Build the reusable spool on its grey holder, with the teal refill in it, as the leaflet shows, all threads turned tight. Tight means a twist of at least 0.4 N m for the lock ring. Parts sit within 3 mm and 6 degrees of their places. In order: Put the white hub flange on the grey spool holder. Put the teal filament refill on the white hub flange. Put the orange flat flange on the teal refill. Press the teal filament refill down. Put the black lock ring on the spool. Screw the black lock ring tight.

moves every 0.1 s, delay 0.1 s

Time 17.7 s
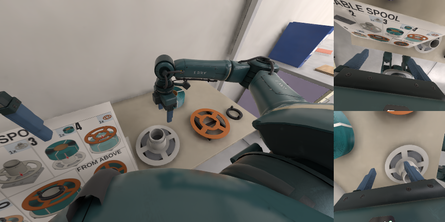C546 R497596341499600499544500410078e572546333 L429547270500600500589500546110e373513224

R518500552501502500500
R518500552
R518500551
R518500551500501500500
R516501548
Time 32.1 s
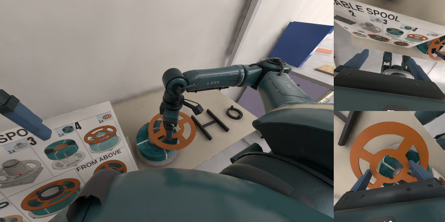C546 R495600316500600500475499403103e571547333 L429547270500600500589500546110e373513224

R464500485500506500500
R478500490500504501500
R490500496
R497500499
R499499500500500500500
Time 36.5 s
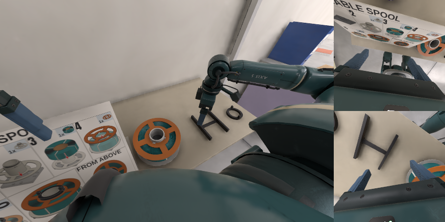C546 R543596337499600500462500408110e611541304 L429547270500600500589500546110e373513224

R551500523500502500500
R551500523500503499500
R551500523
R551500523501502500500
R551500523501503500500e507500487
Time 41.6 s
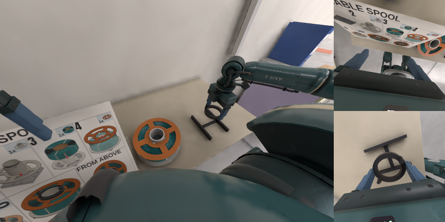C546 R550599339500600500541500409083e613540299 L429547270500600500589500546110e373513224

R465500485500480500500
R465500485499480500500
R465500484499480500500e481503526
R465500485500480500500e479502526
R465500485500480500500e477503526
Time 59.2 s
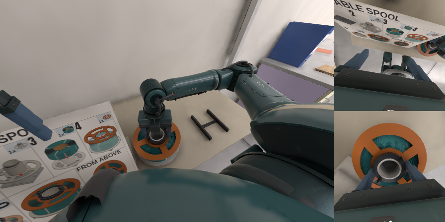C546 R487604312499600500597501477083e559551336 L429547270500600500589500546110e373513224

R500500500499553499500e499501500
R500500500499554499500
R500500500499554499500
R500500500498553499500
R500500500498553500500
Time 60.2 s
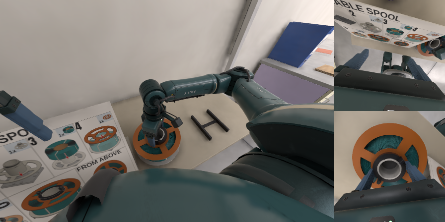C546 R487604313500600501452501413083e559556335 L429547270500600500589500546110e373513224

R500500500498553501500
R500500500498552501500
R500500500499547501500
R500500500499540501500
R500500500499530501500
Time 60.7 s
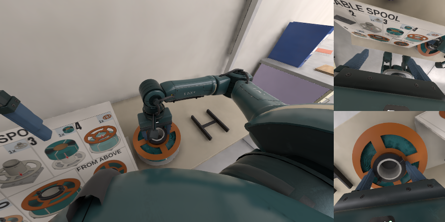C546 R487604313501600501401501485083e558558335 L429547270500600500589500546110e373513224

R500499500499521501500
R500499500499515501500
R499499500499513502500
hold
hold
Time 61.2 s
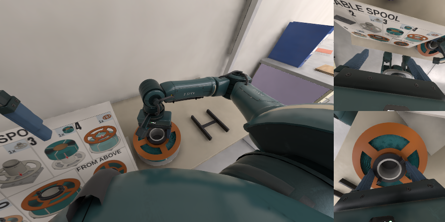C546 R488604312501600500401501514083e558558335 L429547270500600500589500546110e373513224

hold
hold
hold
R499498500
hold
hold
R499498500500504501527
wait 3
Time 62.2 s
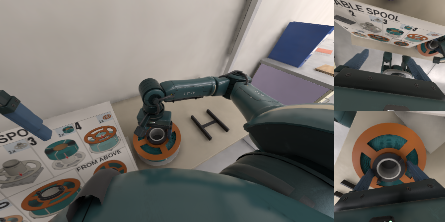C546 R487603312500600500401500517106e558558335 L429547270500600500589500546110e373513224

R500501500
hold
R500495500
R500486499
R501475500
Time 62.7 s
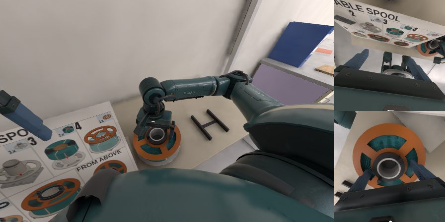C546 R487600312500600500402500518110e558557335 L429547270500600500589500546110e373513224

R504467502e502478504
R512465506e514470503
R522469512e527472499
R532475516
R537479519
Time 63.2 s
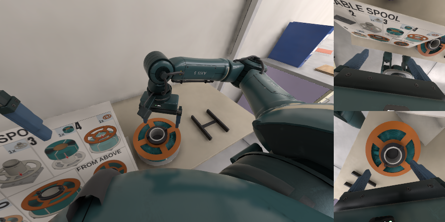C546 R496584317499600500402499518110e568545335 L429546270500600500589500546110e374513224

R538481520
R537483519
R530486515
R520490511500500500500
R511495506
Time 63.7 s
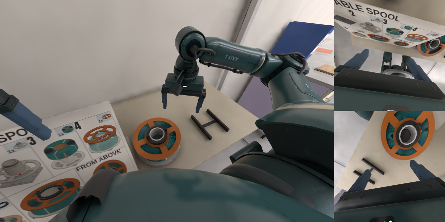C546 R513576325499600500402499517110e585541327 L429546270500600500589500546110e373513224

R505498503
hold
hold
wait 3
R500501500
hold
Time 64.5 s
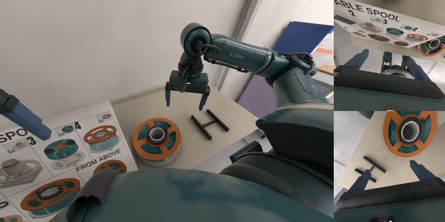C546 R514576326499600500402499518110e587541327 L429546270500600500589500546110e374513224

hold
hold
hold
hold
hold
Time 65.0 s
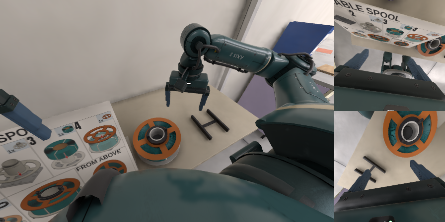C546 R514576326499600500402499518110e587541327 L429546270500600500589500546110e374513224

hold
hold
hold
hold
hold
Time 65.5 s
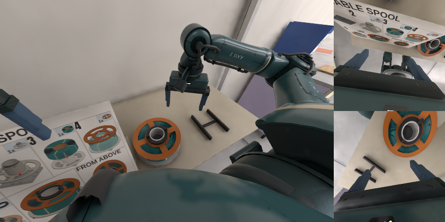C546 R514576326499600500402499518110e587541327 L429546270500600500589500546110e374513224

done
